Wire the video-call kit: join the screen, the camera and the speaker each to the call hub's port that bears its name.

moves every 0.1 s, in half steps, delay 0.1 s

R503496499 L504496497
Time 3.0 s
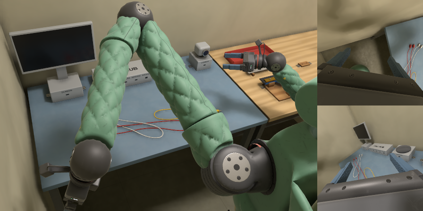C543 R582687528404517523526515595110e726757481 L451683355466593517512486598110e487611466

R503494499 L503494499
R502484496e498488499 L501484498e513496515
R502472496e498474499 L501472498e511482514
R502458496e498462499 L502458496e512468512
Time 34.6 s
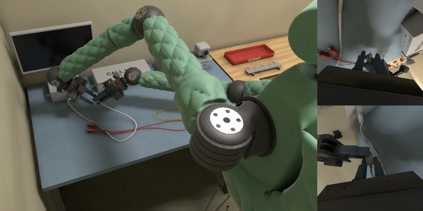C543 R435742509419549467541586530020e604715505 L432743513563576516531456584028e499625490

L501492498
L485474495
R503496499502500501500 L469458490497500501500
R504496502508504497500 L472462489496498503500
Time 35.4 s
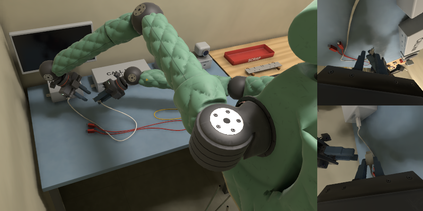C543 R436743511422558478549579536020e605711508 L426736510562577513530462587028e498622489

R526502528527514480500 L499490471488496506500
R531504533527514480500e494462522 L503492466489496504500
R533506533527514480500 L506494465488496503500
R535506537527514480500 L507500463487496505500
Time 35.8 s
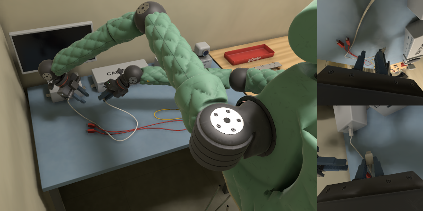C543 R441745517430572499563563545020e607704514 L426734504559580508528470591028e500621490

R538508541527514480500 L507504461487496505500
R536508544529514481500 L510506460487496505500
R536508544527514480500 L510508460488496503500
R534510545527516480500 L511512463488496503500
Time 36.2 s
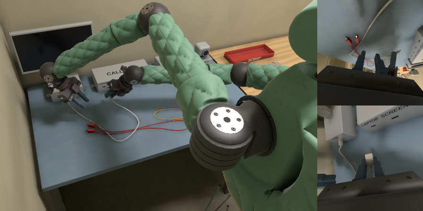C543 R448747526442579520576544549020e607698518 L427736496556583502526480594028e504622491

R533510547527516480500 L511516463487496505500
R528510547529514481500 L512520466487496505500
R525512545527514480500e466474497 L510522469487496505500
R517512544527514480500e453462497 L507524477487496505500
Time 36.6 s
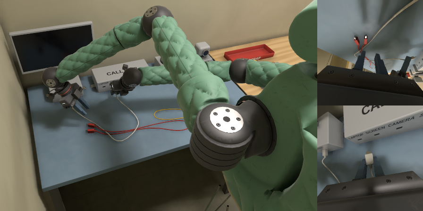C543 R455750536456580542586522547020e605694519 L428740489554584496523490597028e507626492

R511510541527514480500e443448499 L507526481489496504500
R509510533524512483500e442448496 L506526487489498504500
R503504526519510487500e451454492 L503520493492498503500
R502500514e462474491 L504510497
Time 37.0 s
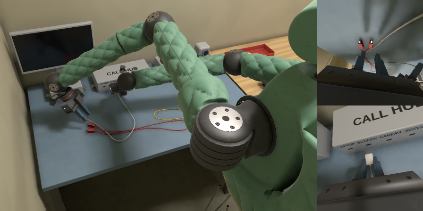C543 R456753544472575560591502541020e597684520 L429746486552585490521498598028e509631493

hold
hold
R504496497500500500500
R503496499
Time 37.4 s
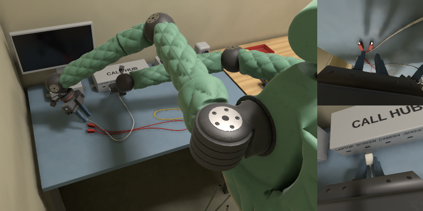C543 R456753546474574562592500539020e594680520 L429747485552585490521499598028e509632493

R499496506e484496492
R496496513e481486493
R495494515e478482494
R498496514e481486493
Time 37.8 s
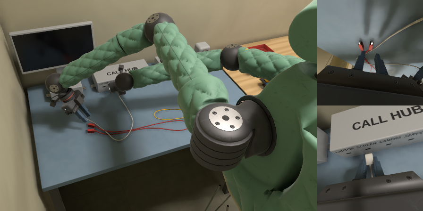C543 R455753547474574562592500539020e592678521 L429747485552585490521499598028e509632493

R498496513e482492491
R497494510e486502489
R499494506e488510488
Re487506489
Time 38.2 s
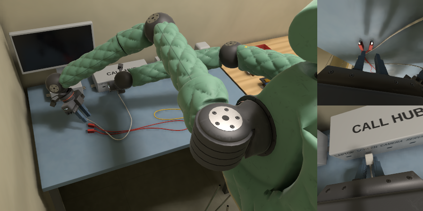C543 R455753550474575561592500539020e591675521 L429747485552585490521499598028e509632493

hold
hold
R497496510
R497496516
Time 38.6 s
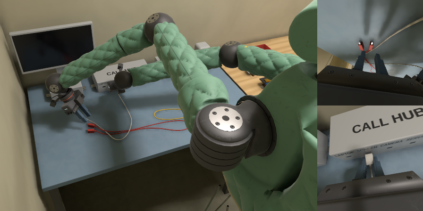C543 R455753550474575561592500539020e590674521 L429747485552585490521499598028e509632493

R495496520
R493496523
R493496523
R494496517
